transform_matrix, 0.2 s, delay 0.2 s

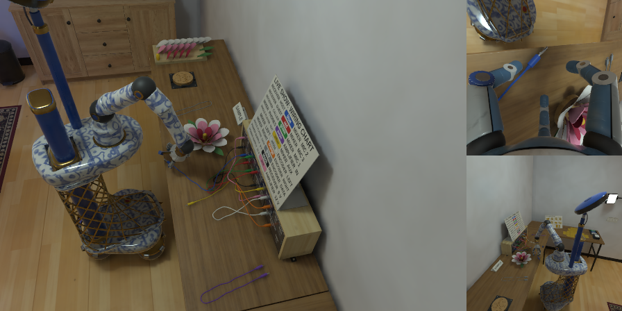R 315 -190 60, -4 57 -82, 75 56 34, 80, tips 0 -48 147, 41 24 146, -41 24 146. Base. Camera -115 -1359 1430, 38 56 -74, 86 -52 5
matrix: -0.655 0.754 -0.043 0.315 0.607 0.559 0.565 -0.190 0.450 0.344 -0.824 0.060; gripper: 0.080; thumb: 0.000 -0.048 0.147; index: 0.041 0.024 0.146; middle: -0.041 0.024 0.146
base: 0.000 0.000 0.000

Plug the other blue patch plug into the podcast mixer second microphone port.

matrix: -0.625 0.775 -0.096 0.310 0.614 0.564 0.553 -0.205 0.482 0.286 -0.828 0.059; gripper: 0.079; index: 0.042 0.024 0.146; middle: -0.042 0.024 0.146
